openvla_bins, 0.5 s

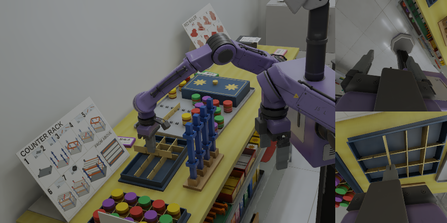R -62 146 1673, 11 86 50, 42 -49 76, 1. L 282 112 1140, 11 86 49, -21 -47 86, 94. Base. Camera 1035, -11 -86 -49

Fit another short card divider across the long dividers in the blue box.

130 143 136 120 136 116 0 128 128 128 128 128 128 255 128 128 128
